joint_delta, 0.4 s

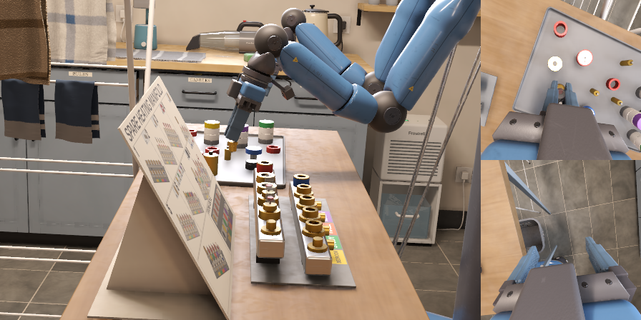R joints 17 12 119 6 -111 -13, 518 -323 953, 34 0 -94, 0 -100 0, 94. L joints 10 22 103 0 -105 -1, 600 310 954, 34 6 -94, 17 -99 -1, 14. Torso joints 667. Base. Camera 576 1924 1338, 0 -96 -27, -100 -2 5

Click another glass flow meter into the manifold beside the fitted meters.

L590550524504426496486 B500500500
